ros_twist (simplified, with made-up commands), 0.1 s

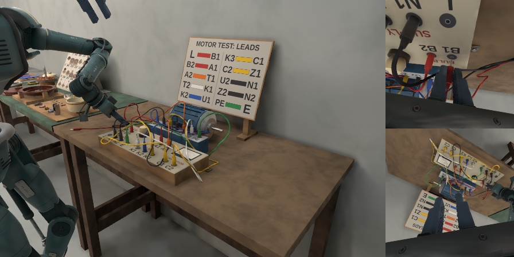R 426 -195 469, 35 34 -87, -93 19 -31, 20. L 394 185 83, 58 30 -75, -46 89 0, 11. Base. Camera 556 -858 456, 11 92 -37, 99 -11 0

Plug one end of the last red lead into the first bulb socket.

right_twist: {linear: {x: 0.000, y: 0.000, z: 0.000}, angular: {x: 0.00, y: 0.00, z: 0.00}}
right_gripper: {position: 0.020}
left_twist: {linear: {x: 0.003, y: 0.000, z: -0.018}, angular: {x: 0.00, y: 0.00, z: 0.00}}
left_gripper: {position: 0.000}
cmd_vel: {linear: {x: 0.000, y: 0.000}, angular: {z: 0.00}}
